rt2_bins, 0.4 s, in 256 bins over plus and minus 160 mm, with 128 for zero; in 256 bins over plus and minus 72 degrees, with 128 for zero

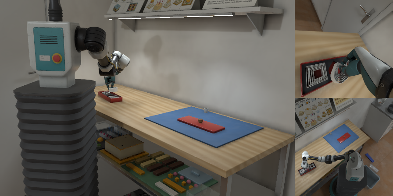R 604 -113 81, -1 0 -100, 12 99 0, 0, tips 16 37 124, 17 53 126, 6 45 63, -10 43 56, -22 42 51. Base. Camera -1308 -559 500, 97 9 -25, 9 -100 1

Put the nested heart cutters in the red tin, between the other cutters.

0 129 129 128 128 128 128 255 128 128 128 128 128 128 128 128 128 128 128 128 128 128 128 128 128 128
